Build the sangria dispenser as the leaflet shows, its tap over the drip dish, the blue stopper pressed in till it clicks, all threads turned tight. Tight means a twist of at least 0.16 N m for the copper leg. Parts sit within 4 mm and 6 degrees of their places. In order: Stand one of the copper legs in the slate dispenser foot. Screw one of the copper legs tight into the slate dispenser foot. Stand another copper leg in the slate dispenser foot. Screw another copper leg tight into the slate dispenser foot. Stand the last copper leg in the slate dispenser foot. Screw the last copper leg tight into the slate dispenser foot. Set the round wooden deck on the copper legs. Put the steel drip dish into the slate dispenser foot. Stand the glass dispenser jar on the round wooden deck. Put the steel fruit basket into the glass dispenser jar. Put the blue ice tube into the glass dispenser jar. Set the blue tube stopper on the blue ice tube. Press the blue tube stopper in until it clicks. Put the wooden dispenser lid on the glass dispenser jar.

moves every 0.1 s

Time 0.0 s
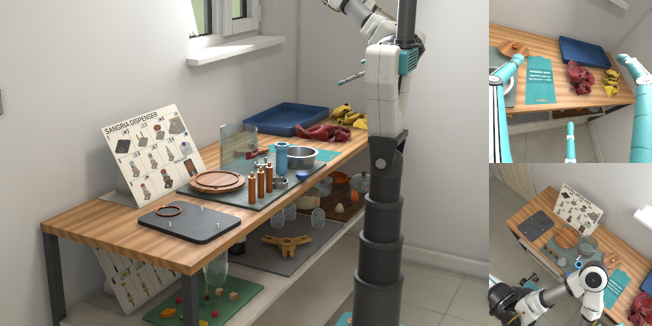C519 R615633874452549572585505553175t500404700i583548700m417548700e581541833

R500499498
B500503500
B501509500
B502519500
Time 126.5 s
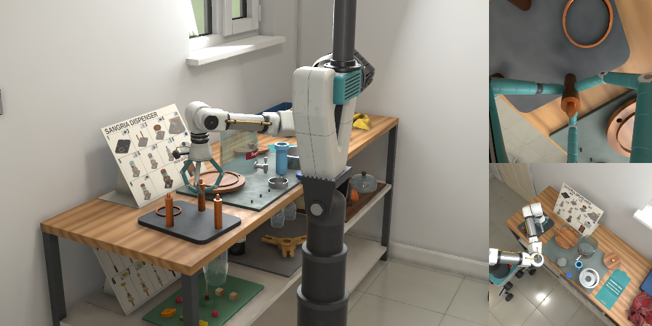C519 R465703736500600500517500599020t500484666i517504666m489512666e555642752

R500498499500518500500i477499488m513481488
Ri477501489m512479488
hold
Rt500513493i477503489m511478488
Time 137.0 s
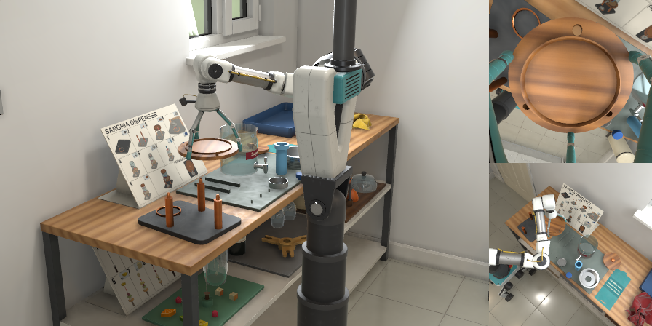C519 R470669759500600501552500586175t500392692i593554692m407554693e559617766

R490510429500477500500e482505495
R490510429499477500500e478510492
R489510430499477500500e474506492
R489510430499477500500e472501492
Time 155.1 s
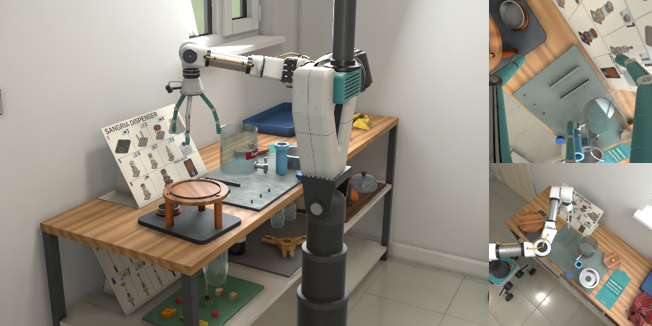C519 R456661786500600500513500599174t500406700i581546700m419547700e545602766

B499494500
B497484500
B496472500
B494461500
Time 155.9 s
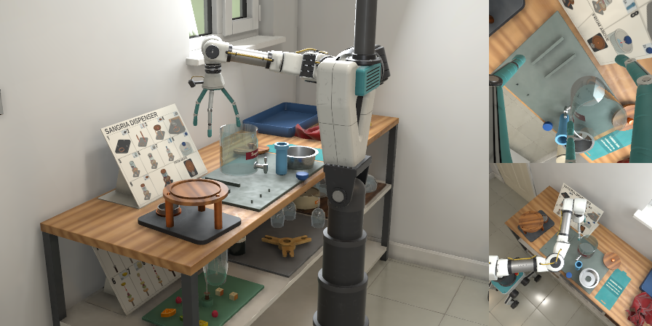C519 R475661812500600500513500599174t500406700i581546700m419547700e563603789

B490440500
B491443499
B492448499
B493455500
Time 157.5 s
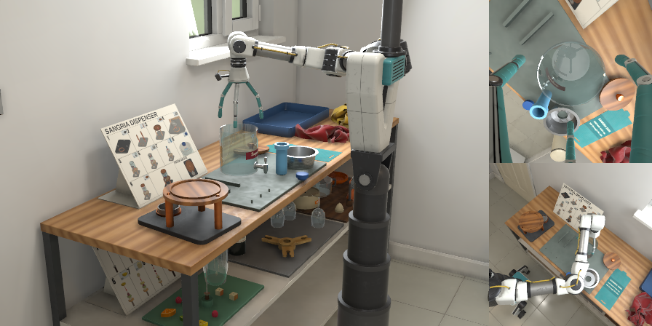C519 R495661838500600500513500599174t500406700i581546700m419547700e584603818

hold
R501509499
R500521499
R500534500
R500540500
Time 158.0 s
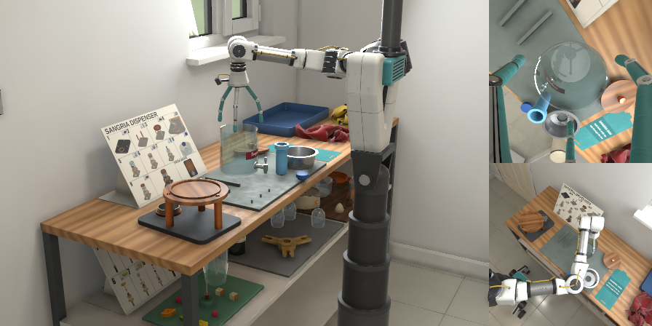C519 R495667839500600500513500599174t500406700i581546700m419547700e584605817

R500540499
R501534498
R501521498
R501510498
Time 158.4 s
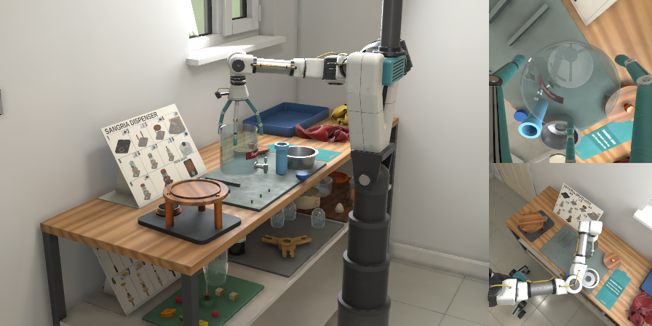C519 R495679839501600500513500599174t500406700i581546700m419547700e584610816

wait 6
R501498499
hold
hold
Rt500504500i496498500m504498500
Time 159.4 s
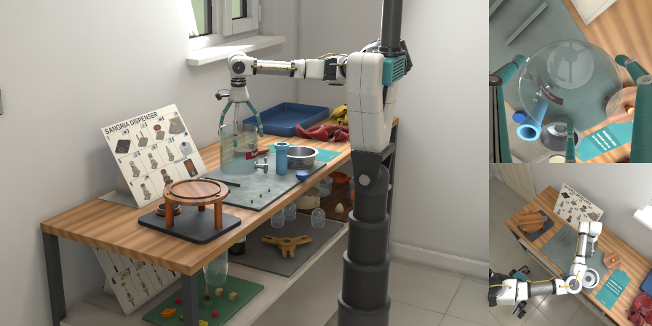C519 R495680839500600500513500599174t500406700i581546700m419546700e585610816

Rt500510500i491495500m509495500
Rt500511499i491495499m510495499
Rt500510499i491495499m509495499
Rt500503500i500501500m500499500
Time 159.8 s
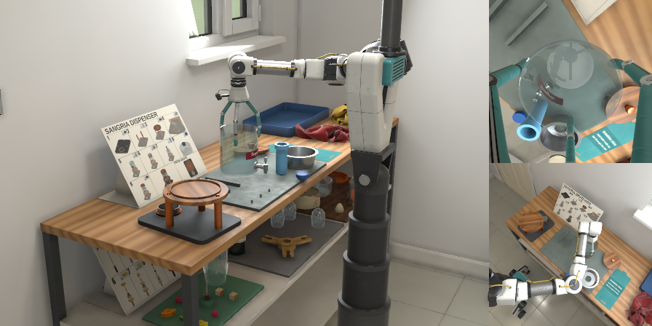C519 R495680839500600500513500599147t500419699i569540699m432540699e585610816

Rt500507502i490495503m509494503
Rt500520504i474485504m526485504
Rt500533503i458475501m542476501
R501492499
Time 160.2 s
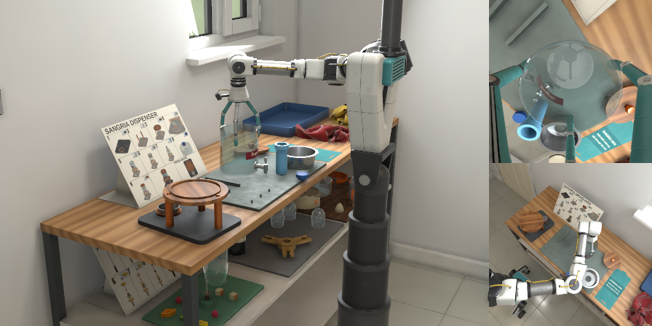C519 R495679839500600500513499599143t500422700i568540701m433539701e585610816

R501482500
R501464500t500529502i459475500m540476500
R500443498500500501500e498477505
R500426494500498501500e496471505
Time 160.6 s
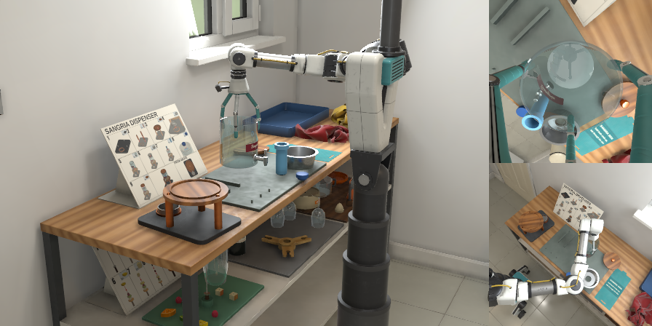C519 R495669839500600500513500599143t500423700i568540701m434539701e585607817

R499422490500496500500e493470503
R497430480500488500500e490475501
R493447467500479500500e489479500
R490466455500470500500e491480500
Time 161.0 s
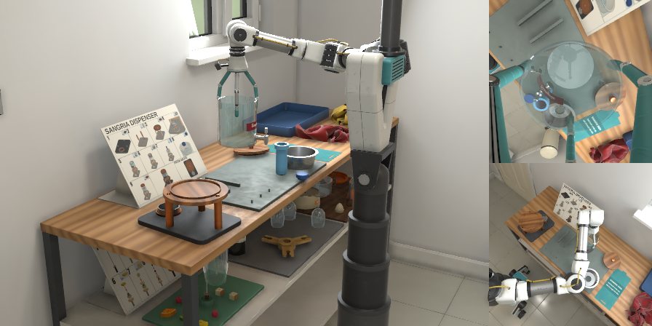C519 R493649833499600500497500600143t500423700i568540701m434539701e583599818

R488481449500466499500e491486498
R487489447500465499500e490490497
R487493446500465500500
R487495447500464500500e485495495
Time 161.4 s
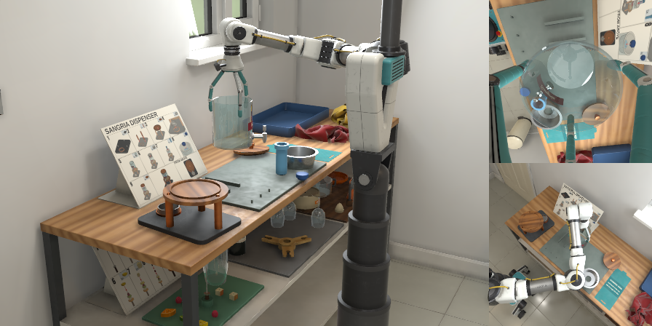C519 R489646816500600501458499591142t500423700i568540701m434539701e580595817

R488494447499464500500e487489496
R488494447499464500500e483491494
R488494447500464500500e482494493
R488494447500464500500e480499491
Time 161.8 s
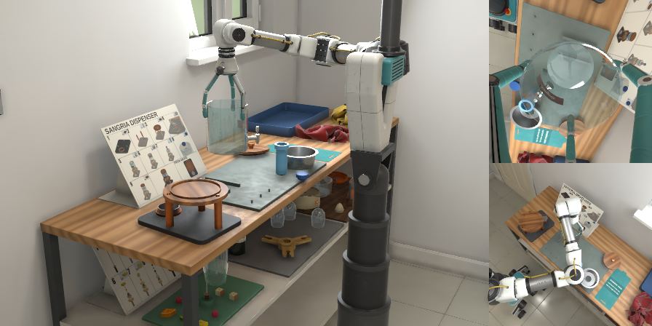C519 R485646799499600500425499566143t500423700i568540701m434539701e574592815

R487495446500465500500e479499490
R488495446500465499500e476498488
R487494447500465500500i458475500e475498487
R488494447500464500500e476494487
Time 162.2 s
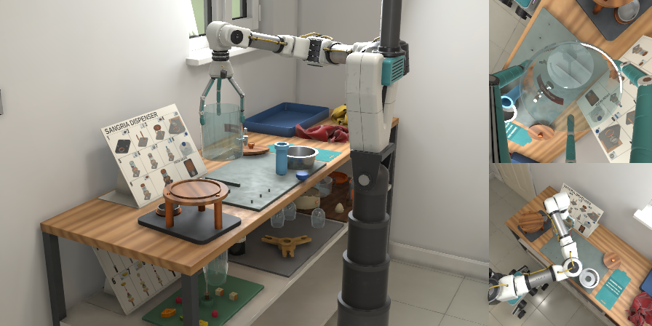C519 R480646782500600500405500531142t500423700i567540701m434539701e566592812

R487494447500464500500e477486487
R488495447500464500500e475486485
R488495447500465500500e474490483
R488495447500465500500e472496480
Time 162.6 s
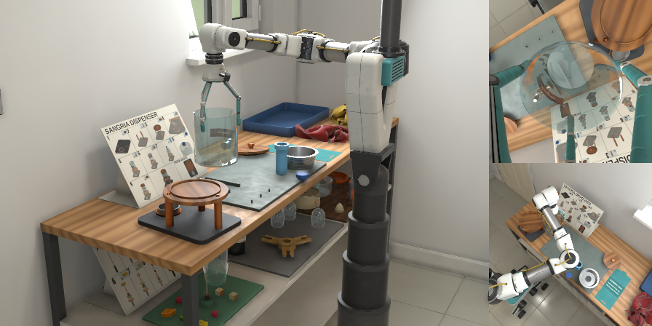C519 R476645765500600500401500490142t500423700i567540701m433539701e558588806

R488495447500465500500e471498478
R487495447500464500500e472500477
R488496447500464500500e471499475
R488495447500464500500e472498474
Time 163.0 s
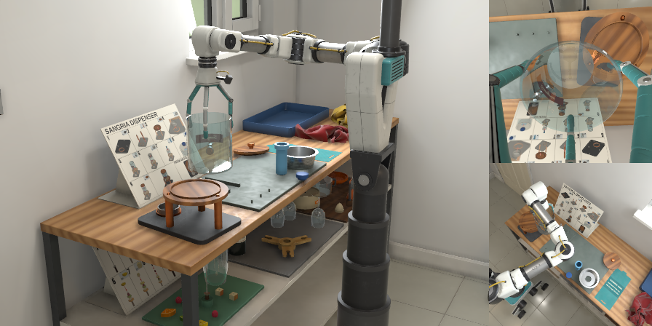C519 R472645748500600500413500450142t500423700i567540701m433539701e548588799

R488495447500464500500e473497473
R488495447500464501500e474497472
R488496447500465501500e474499470
R488496448500465501500e474499468
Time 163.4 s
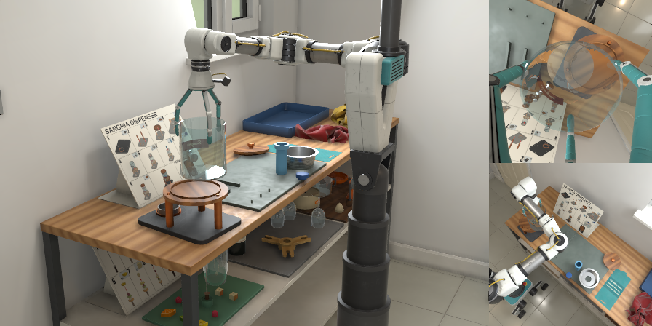C519 R467645731500600500440500420142t500423700i567540701m433539701e539587789

R488496448500465500500e475499466
R489496453500468500500e477497468
R491496460500473500500e483496474
R495496472500482501500
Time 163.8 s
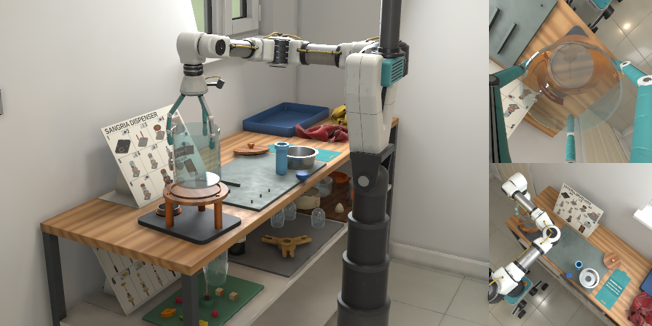C519 R464645717500600500469500405142t500423700i567540701m433539701e531587778

R497495485500490501500
hold
R501496498
hold
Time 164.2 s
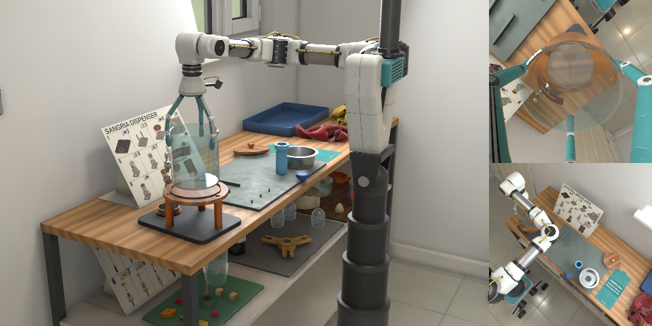C519 R463645714500600500478500402142t500423700i567540701m433539701e530586776

hold
R500502497
R499509497
R499513497501501500500
R500511498
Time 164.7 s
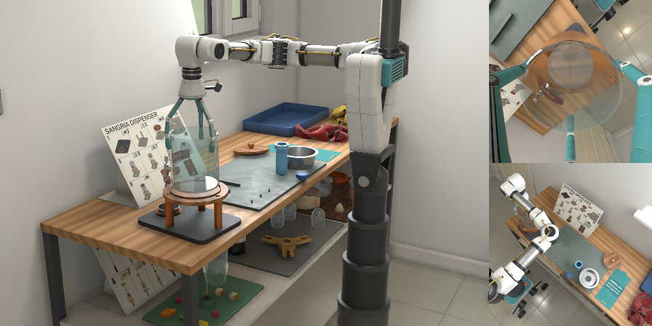C519 R462648713500600500477500403142t500423700i567540701m433539701e529588776

R501508498
R502506498
hold
R501500499
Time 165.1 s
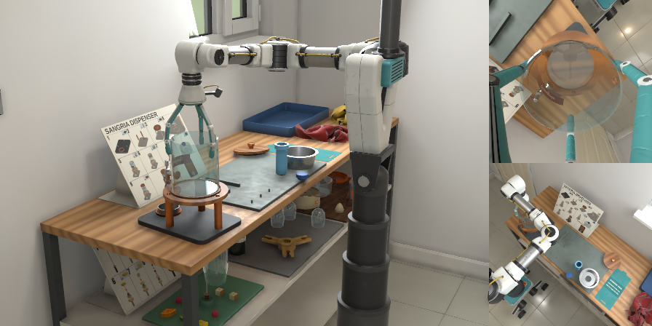C519 R462651713500600500477500403143t500423700i567540701m434539701e529590775

hold
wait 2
R500500498t500514502i479487502m520488502
Rt500501500i500501500m500500501
Rt500499500i501501500m499500500
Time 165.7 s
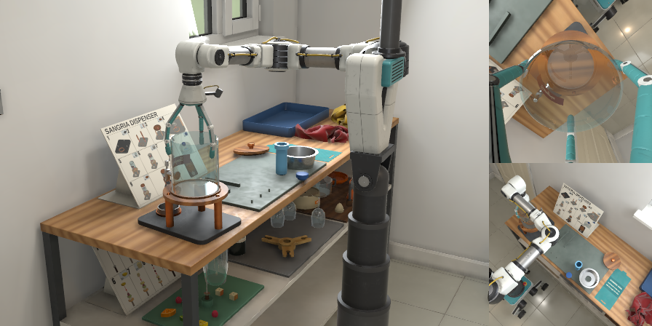C519 R462652714499600500477500403146t500421700i569541700m432540701e530590776

Rt500499500i501501500m499501500
Rt500499500i501501500m499501500
Rt500498500i502501500m498501500
Rt500490500i508504500m492504500
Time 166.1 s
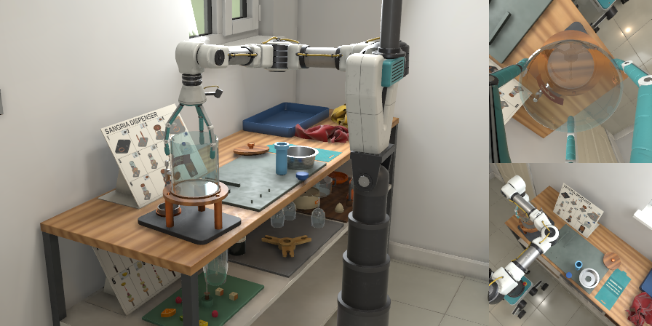C519 R462652713499600500477500403153t500417700i572543700m430541701e529590775

R501499498t500485500i511505500m489506499
Rm491505499
Rt500497500i503501499
hold
hold
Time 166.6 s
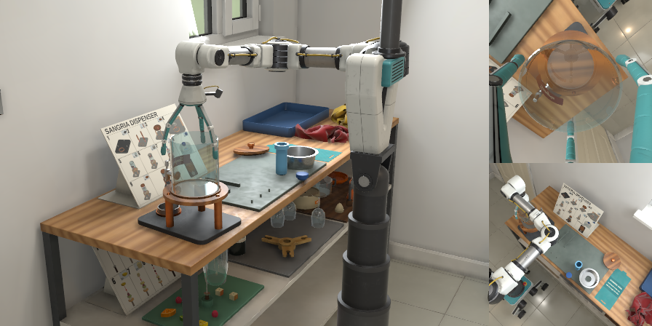C519 R462652713500600500477500403175t500405700i581547700m419547700e529590775

R500493499t500501500
R501482499
R503468502
R507454508
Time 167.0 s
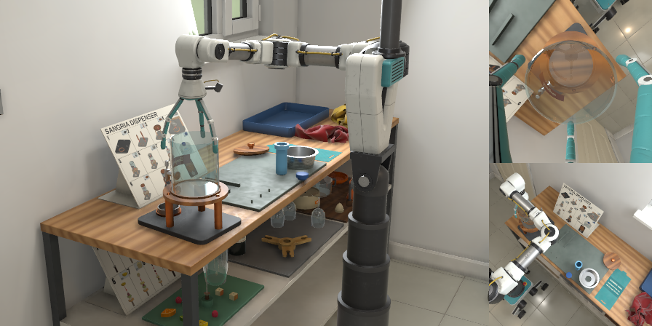C519 R463646714499600501477500403175t500406700i582547699m419547700e529588775

R516455520
R525467536e526466536
R534484548
R539493556
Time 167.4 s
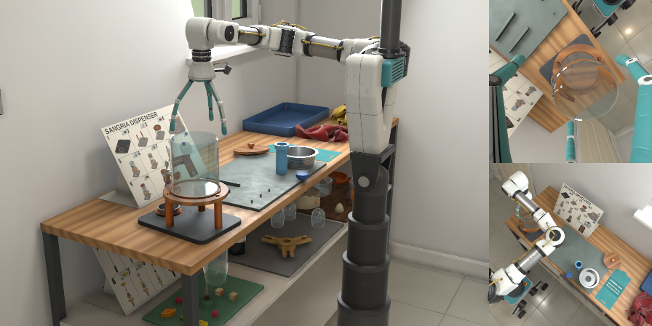C519 R471636726499600501477500403175t500406700i582547699m419547700e536579785

R541498557
R540500557
R539502557500499499500
R539505557e552507541
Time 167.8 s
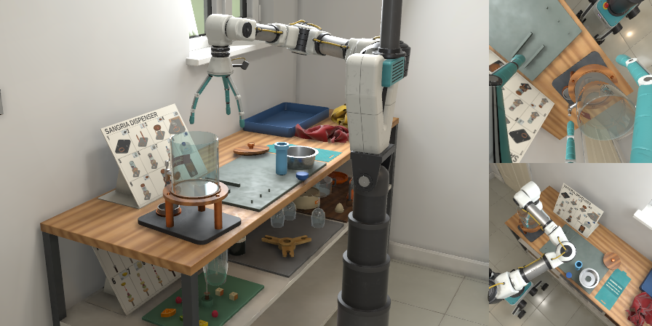C519 R484636746499600500477500403175t500406700i582547699m419547700e552580801

R539509556e554508538
R539513555e556508535
R539517554
R538520554
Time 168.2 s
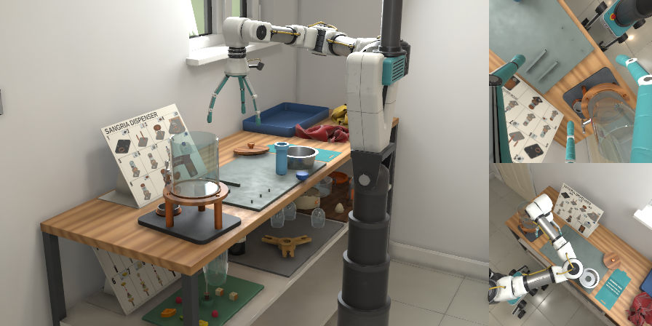C519 R496641765499600500478500403175t500406700i582547699m419547700e570583814

R538520554
R538521554
R538521554
R538521554
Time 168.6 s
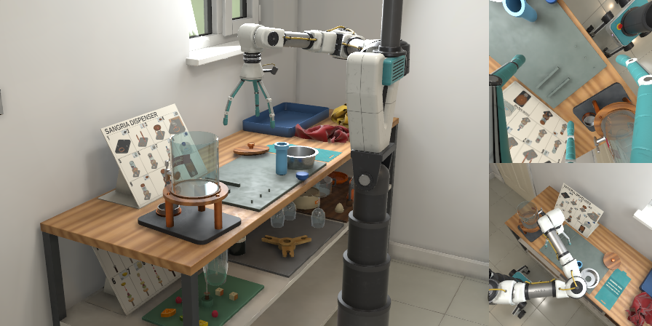C519 R509648783499600500478500403175t500406700i582547699m419547700e589587821

R537521554e559507510
R537521554e558504507
R538520555
R538520555
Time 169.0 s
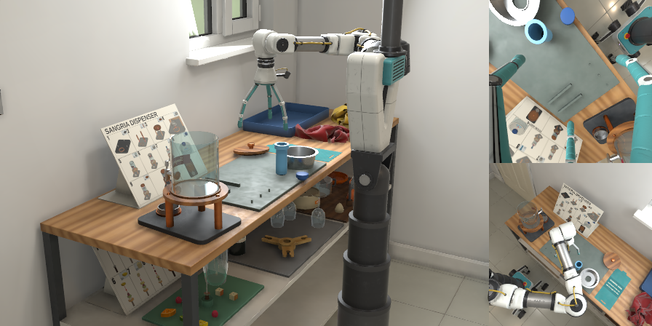C519 R519655800499600500478500403175t500406700i582547699m419547700e608589824

R538520554
R537521554
R538521554
R538521555
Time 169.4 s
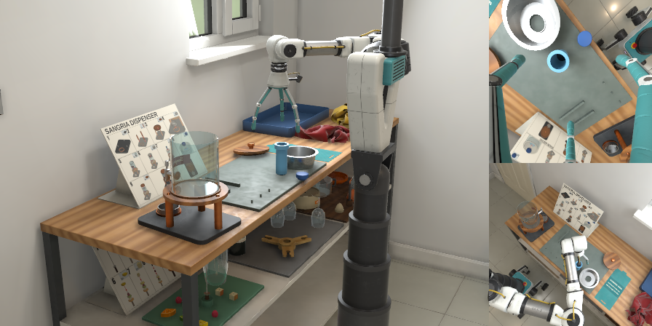C519 R533663821500600500478500403175t500406700i582547699m419547700e624590823

R538520555
R538520554
R538520554
R537520553
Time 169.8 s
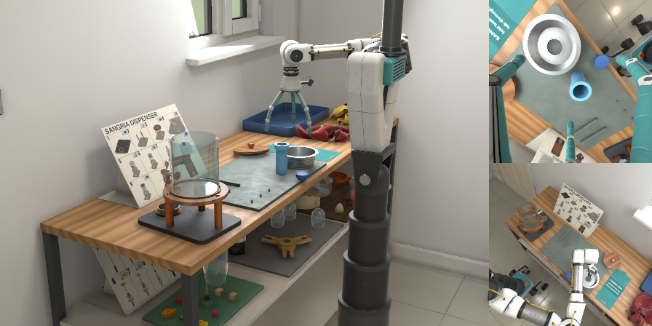C519 R546670839500600500478500403175t500406700i582547699m419547700e635590821

R534518549
R528515540
R519510527
R511505514
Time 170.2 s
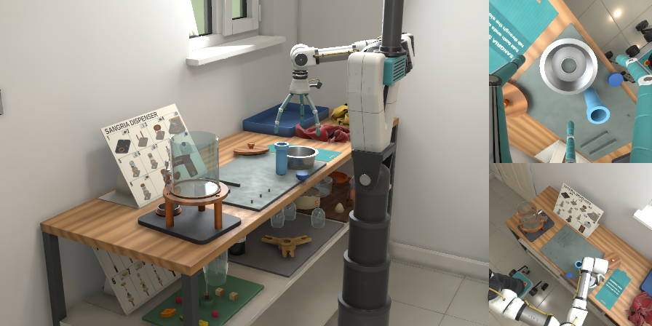C519 R554675852500600500478500403175t500406700i582547699m419547700e640590820

hold
hold
hold
R500498498
R500500498
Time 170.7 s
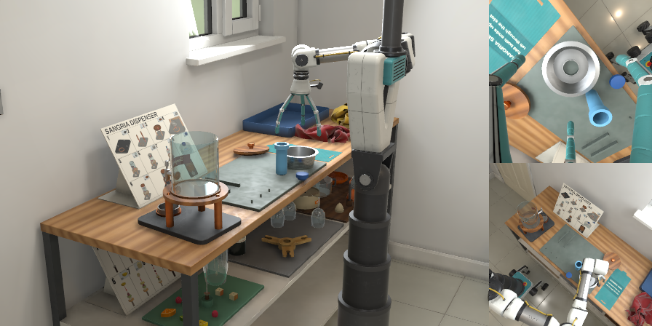C519 R555676853500600500478500403175t500406700i582547699m419547700e641590820

R500507498
R500518498
R500531498
R500540498
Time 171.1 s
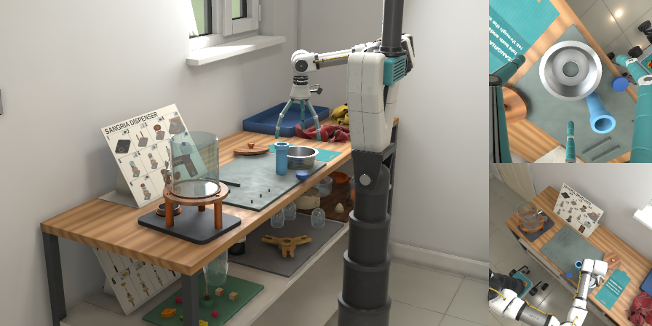C519 R555683853500600500478500403175t500406700i582547699m419547700e640591820

R500542499
R501540499
R501535498
R501528498
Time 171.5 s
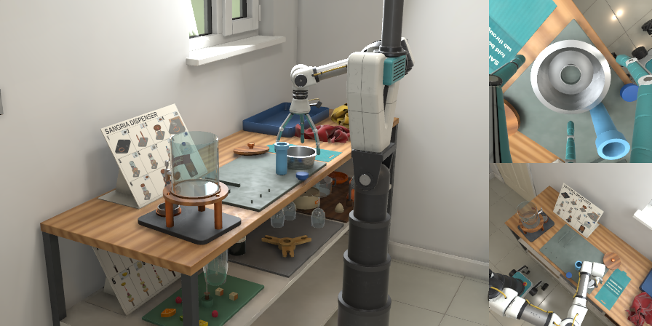C519 R555696853500600500478500403175t500406700i582547699m419547700e637595820

R500518498
hold
hold
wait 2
Rt500505500i495497500m504497500
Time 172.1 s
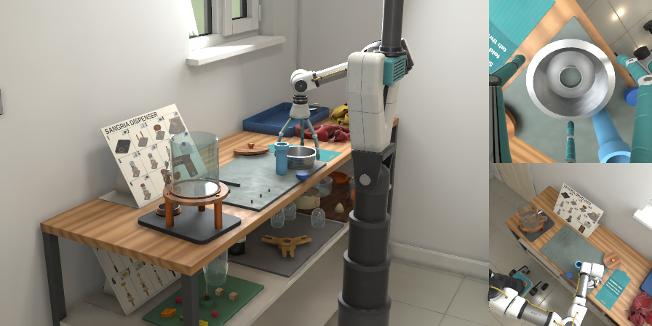C519 R555700853500600500478500403175t500406700i582547699m419547700e636596820

Rt500510500i490494500m509494500
Rt500511500i490494500m509494500
Rt500504500i499499500m500500499
Rt500505501i493496502m507496502
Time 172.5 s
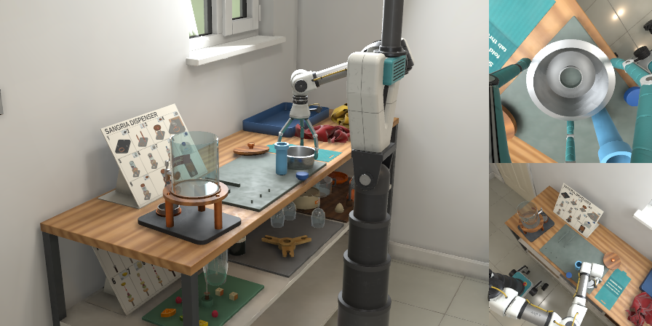C519 R555700853500600500478500403155t500417700i573542700m427542700e636596820

Rt500512502i483490503m517491503
Rt500520502i473484503m527485503
Rt500519502
R501492499
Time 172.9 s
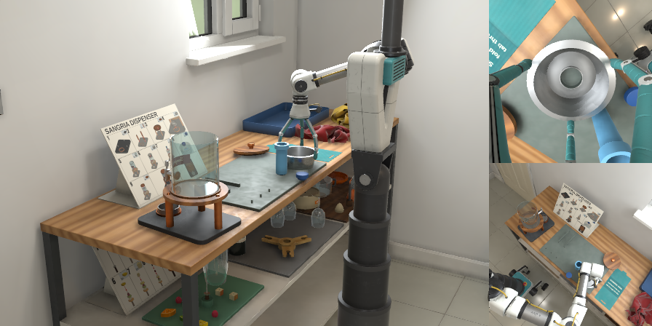C519 R555700853500600500478500403148t500420700i570540700m430541700e636596820

R501481499
R501464499i474486502m524484502
R500447498
R500434497
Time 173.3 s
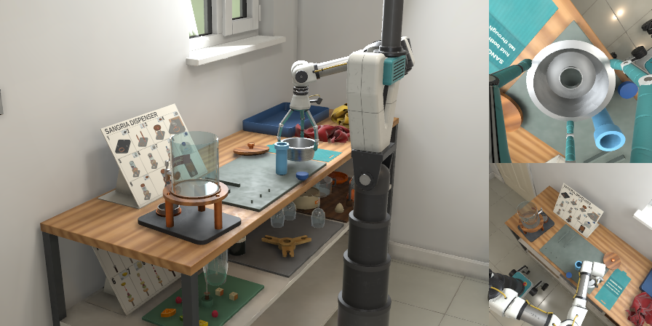C519 R555688853499600501478500403148t500420700i568540700m429540700e638594820

R499427496
R494429488i476486502m526486503
R486436476e496489502
R476448462e489493504
